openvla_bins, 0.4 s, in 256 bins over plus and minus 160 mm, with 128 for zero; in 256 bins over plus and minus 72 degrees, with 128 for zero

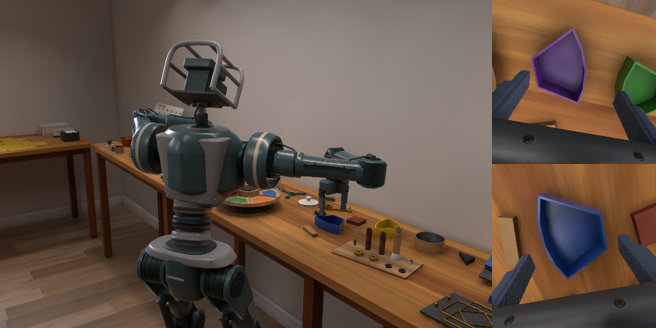R 328 172 1716, 0 97 25, 83 -14 54, 101. L -192 29 2117, -1 97 25, -59 -20 78, 101. Base. Camera 1530, 0 -97 -25

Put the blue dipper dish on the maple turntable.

127 138 132 128 127 128 233 128 128 128 128 128 128 233 128 128 128
